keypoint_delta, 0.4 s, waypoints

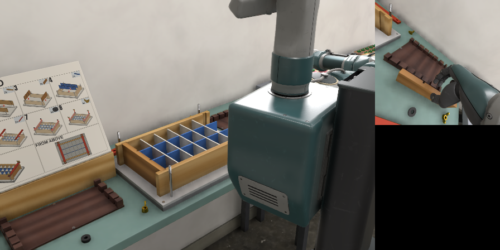R 339 580 1393, 0 100 1, -62 -1 78, 25, tips 15 27 124, 23 67 125, 6 67 125, -10 40 66, -22 39 60. Base. Camera 660, -1 43 90, 100 3 0

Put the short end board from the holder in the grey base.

R498539504502499498502500498t500500500i499499500m500500500r500500501l500500501 B500500500
